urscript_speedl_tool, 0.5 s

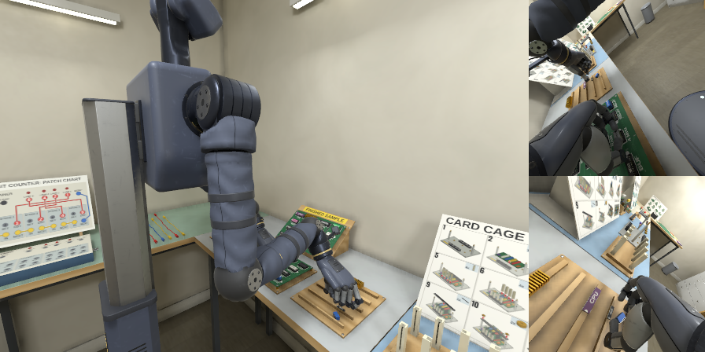R 215 479 599, 0 100 0, 62 0 -78, 20, tips 17 22 106, 17 72 108, 7 43 74, -10 40 66, -22 39 60. L -4 485 799, 0 100 0, -62 0 78, 6, tips 17 -31 107, 18 -60 108, 7 -45 63, -10 -43 56, -22 -42 51. Base. Camera 506, 0 18 98, 100 0 0

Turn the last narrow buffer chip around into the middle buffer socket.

speedl(in_tool([0.002, -0.001, 0.041, 0.00, 0.00, 0.02]), a=5) # right
rq_move(221) # right
set_thumb([0.000, 0.009, 0.000]) # right
set_index([0.000, -0.009, 0.001]) # right
set_middle([0.000, 0.000, 0.000]) # right
set_ring([0.000, 0.000, 0.000]) # right
set_little([0.000, 0.000, 0.000]) # right
speedl(in_tool([0.002, 0.001, 0.006, 0.00, 0.00, 0.00]), a=5) # left
rq_move(245) # left
set_thumb([-0.001, 0.011, 0.004]) # left
set_index([-0.003, -0.013, 0.006]) # left
set_middle([0.000, 0.000, 0.000]) # left
set_ring([0.000, 0.000, 0.000]) # left
set_little([0.000, 0.000, 0.000]) # left
set_base([0.000, 0.000, 0.000])
